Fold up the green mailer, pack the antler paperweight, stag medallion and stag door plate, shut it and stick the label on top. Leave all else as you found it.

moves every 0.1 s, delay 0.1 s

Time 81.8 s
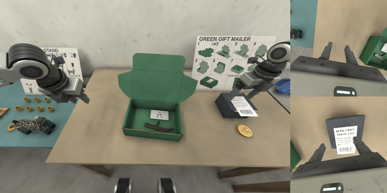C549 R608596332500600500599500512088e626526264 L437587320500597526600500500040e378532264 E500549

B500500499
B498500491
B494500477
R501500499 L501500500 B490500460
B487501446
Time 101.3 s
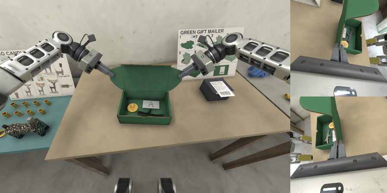C549 R540580352423564493498509600003e607542288 L464580354577564492496491400002e401550289 E500549

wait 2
R500500494502511496500e517492484 L500499494503489504500
R499500489504522493500e530486470 L500499488506479507500
R498500483506527492500 L501500481507474508500
R497501483506528491500 L503501482506473508500
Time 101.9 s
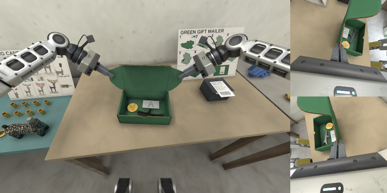C549 R540580348429568516525503597003e617537278 L464580350571569515522498403003e390549279 E500549

R496502484504527492500 L505501484505474507500
R495502485503525494500 L505501485504476505500
R494503486503523496500 L506502486503477504500
R492503486502523496500e500506499 L507503487503477503500
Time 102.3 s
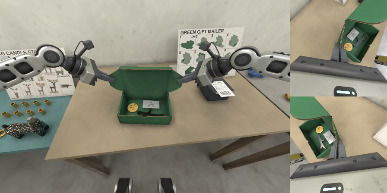C549 R538580342444571542556495583003e623533270 L465581344557571541553506415002e383546270 E500549

R491504487502524496500e496517506 L508503487502477502500
R490505488502527497500e490520515 L509504487502475502500
R489506489502529499500 L510505488502473501500
R489506491501529501500 L511505490501472498500
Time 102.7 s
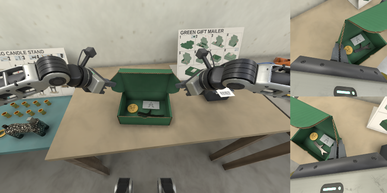C549 R535582336465570563583491556003e619540275 L468582339537570562580509441003e385550271 E500549

R488506493501529503500 L511504493501471496500
R488505495501530504500 L512504495500471495500
R488506497501529505500 L512505496501472494500
R489510495507526506500e460525526 L511509494507476494500
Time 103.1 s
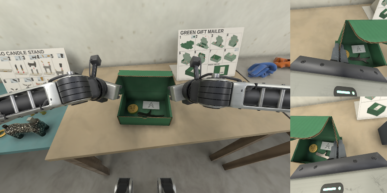C549 R530583333494565576599497510003e605550288 L473583335510565576599503485002e398561281 E500549

R491514491514521506500 L509513490514480493500e527529504
R494519487520513504500 L505518487520488494500e513527491
R497523486524506501500 L502522486524495496500e502524481
R500526487527500498500 L499525487527501499500e494519476
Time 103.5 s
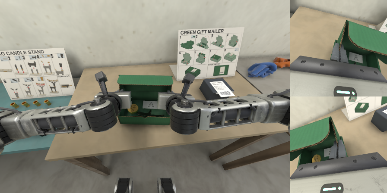C549 R527587329507544590599504490003e593562291 L475588331498543590600496504002e404573278 E500549

R502525489526497496500e496527485 L498524489526504502516
R501517493516497496500e499521486 L499517493516504502500
R501508497506499498500 L500507497505502501500
R500502499
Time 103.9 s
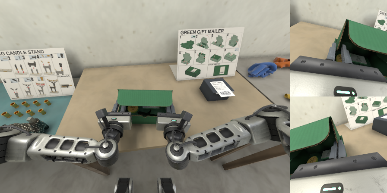C549 R527595325505513599600503495003e593570286 L475596327501513599600497499018e403577272 E500549

hold
hold
L499499493
L499498485
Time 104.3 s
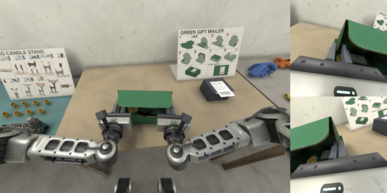C549 R527595325505513599600503495003e593570286 L475596326501514599600497499018e402577272 E500549

L497497478
L493497477
L481498484
L469499494499500501500e472479487
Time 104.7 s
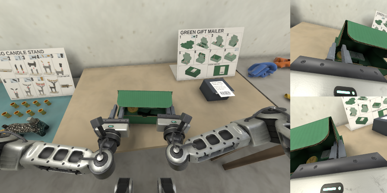C549 R527595325505513599600503495003e593570286 L471594317501514599600497499018e398577267 E500549

L462500507492504505500
L459501517484507509500
L461499522481508512500
L465496524480509513500
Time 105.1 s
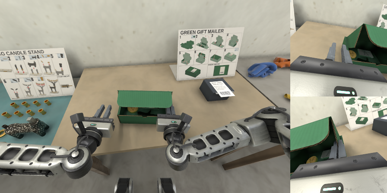C549 R527595325505513599600503495003e593570286 L456595321506530595600506492018e382557260 E500549

L472494524481509513500
L479492523483509512540
L488490523484510512540
L494488524485511513540
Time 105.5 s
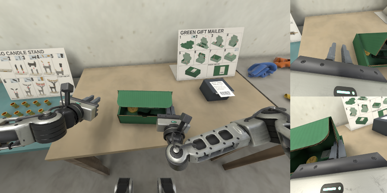C549 R527595325505513599600503495003e593570286 L445591333511557581594521473048e376542257 E500549

L502486524484513514525
L510484524483515515500e512481534
L522481523481519516500e520479545
L532479521479523517500
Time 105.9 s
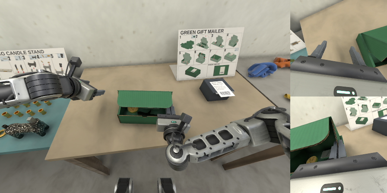C549 R527595325505513599600503495003e593570286 L447584342512574566582530451073e381534270 E500549

L543478515477527516500
L548478508476529515500
L551481499475530513500
L551484492474530510500
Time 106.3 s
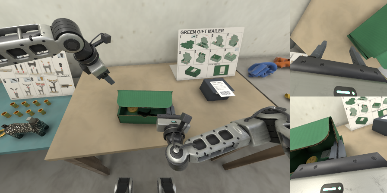C549 R527595325505513599600503495003e592570286 L468574348512596526544519412073e402525293 E500549

L550488482473530508500
L547491474473528508500
L542495467477522507500
L537498464483516505500e541499511
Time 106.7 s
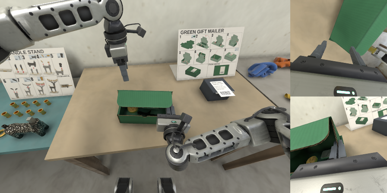C549 R527595325505513599600503495003e592570286 L488570337503599485505485401073e427522305 E500549

L528502466490509502500e523498505
L520506471e509501502
L511513480
L504519490
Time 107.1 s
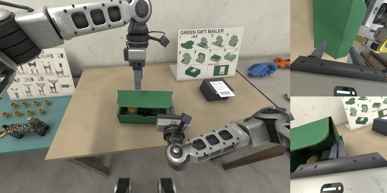C549 R527595325505513599600503495003e592570286 L497571326499597476497476403073e433523307 E500549

L500521495
L499518496
L499512497
L500508499501500500500
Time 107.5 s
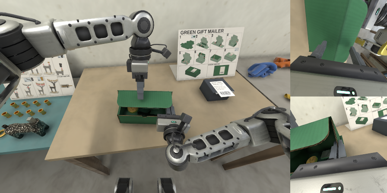C549 R527595325505513599600503495003e593570286 L497580323500597476498476403073e432527307 E500549

L500507500508500500500
L500508501515500500492
L500507503519500499500
L500506504518500499489
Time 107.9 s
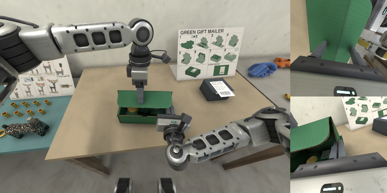C549 R527595325505513599600503495003e593570286 L497582323500600491498491400065e428526306 E500549

L500504502511500499500
R500501500499500500516 L500502501504500500500
hold
hold
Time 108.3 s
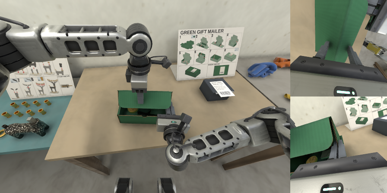C549 R527596325505513599600503495019e592570286 L497584324500600505498505400058e427526305 E500549

L500500500
hold
hold
R500499493e501506494
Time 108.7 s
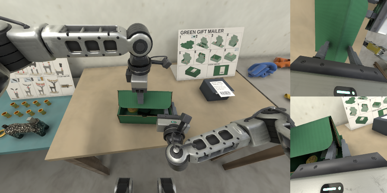C549 R527596325505514599600503495019e593570286 L497583324500600504498504400058e427526305 E500549

R499498485e502513488 L500501500502500500500
R501497478e503516483 L499504500508500500500
R506496477e507514481 L498508501515501500495
R518497483e520507475 L498510501520501499500e494495498
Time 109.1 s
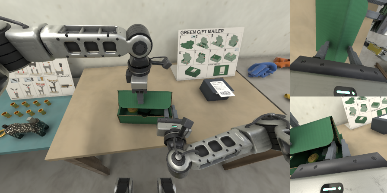C549 R528595318505514599600503495019e594576280 L497584324500599512498512401057e426525305 E500549

R527499491e530499470 L499510500521500499490
R520500497e522496479 L499509500521500500500
R508500499 L499510500520500500496
L500510500518500499500
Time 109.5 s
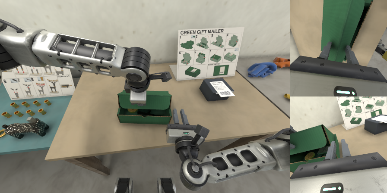C549 R536594314505514599600503495019e603575272 L497588324501591542497542409043e426524305 E500549

L500511498516500499497
L500511497514500499500
L500511496511500500500
L500511496509500500500
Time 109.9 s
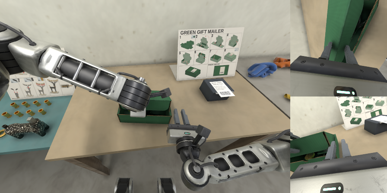C549 R536594314505514599600503495019e603575272 L497593323502578563498563422040e429528306 E500549

L500511496507500500500
L500508497504500500500
hold
L500501500
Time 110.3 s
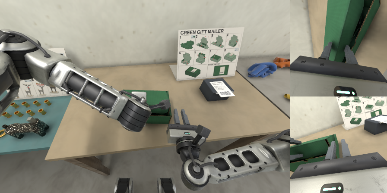C549 R536594314505514599600503495019e603575272 L497596322502573568498568427041e432531307 E500549

hold
hold
R511502504498496489500e516492489 L500502498491500500500
R524504508497492477500e531477483 L500504495483500501529
R537504511496489471500e541459481 L500504494480500501500
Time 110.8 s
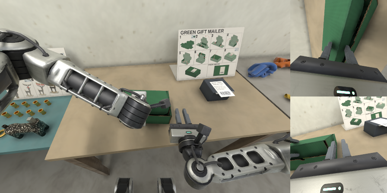C549 R542595316501516599598481502019e610571268 L497597320501583556498556417062e429530306 E500549

R546502513496488469500e542448476 L500504494479500501500
R552502515496488469500e541443467 L500504493479500500500
R556502516496488469522 L499507491479500501500
R557502516496489468500 L499510492479500501500
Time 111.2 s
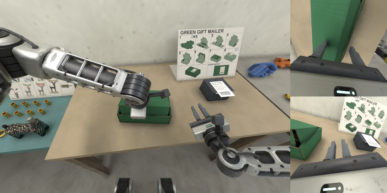C549 R562596322493522597581445518027e627548255 L497598318501595532497532405071e426530305 E500549

R557501515496489469500 L499511493479500501500
R557501515495488469500 L499513495479500501500
R557501515495488468500 L500515497481500501500
R555501513496488469500 L500511499489500500500
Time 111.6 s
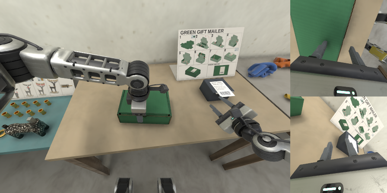C549 R586596329489532594543416533041e632533237 L497603316500600503497503400070e426534305 E500549

R551501512496488470500
R543501509496489472500 L499496500
R532501507497491476500 L499489500500500501500
R517501504498495485500 L500478500
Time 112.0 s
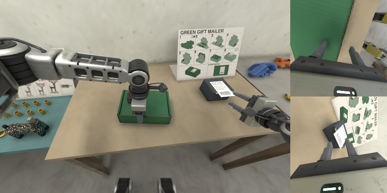C549 R605596333489541591501409541041e632529231 L496602316500600500497500400070e426534305 E500549

R506501501 L498471500500497500500e496483500
L485474501502484498500e481483494
L470481503504471496460e464487487
L457488503505464495500
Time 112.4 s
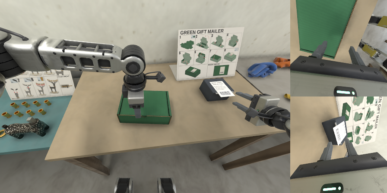C549 R606597334490542590495409542041e632529231 L488591316503600505526504403046e418527303 E500549

L450491503505463495500
L446494503504463495500
L444496503504463495500
L443498503504463495500
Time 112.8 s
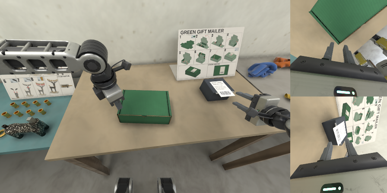C549 R606597334490542590496409542041e632529231 L465588317506599514573505432030e396527289 E500549

L443498504504463496500
L446498504504463496500e467500457
L450498504505464496500e473499459
R500500500 L458498505504467496500
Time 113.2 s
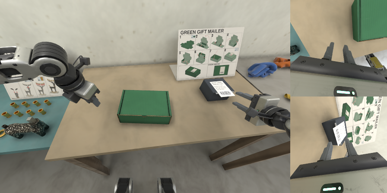C549 R606597334490542590496409542041e632529231 L445588319503597522596503473030e381528270 E500549

L468498505503471496500
L483499504502482498500
L494499502
hold
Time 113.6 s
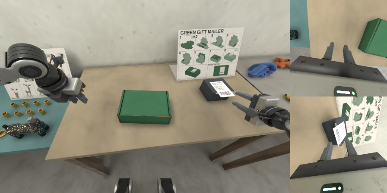C549 R606597334490542590496409542041e632529231 L436587320500597526600500501030e378529263 E500549

L500500500500500500500
hold
hold
R500505511500499500500 L501500500
R500510522500498500500
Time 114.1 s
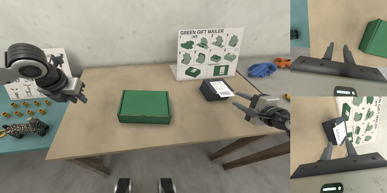C549 R606598337489542590495409542041e632530233 L436587320500597526600500501030e378529264 E500549

R498511525
R498510521
R498507515
R499505510
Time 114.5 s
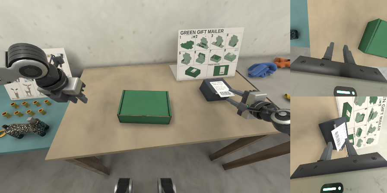C549 R605602345488542590495409542041e631535241 L436587320500597526600500501030e378529263 E500549

R500503506
R500502503
hold
hold
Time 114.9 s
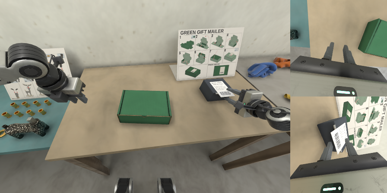C549 R605603346489542590495409542041e631535243 L436587320500597526600500501030e378529263 E500549

R500500500500500500460
hold
hold
R500499502
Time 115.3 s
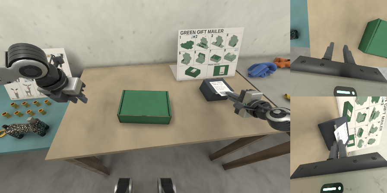C549 R605601346489541590495409541000e631535243 L436587320500597526600500501030e378529264 E500549

hold
hold
R500502500 L507496513501500501500
R500497500 L514492526502499501500
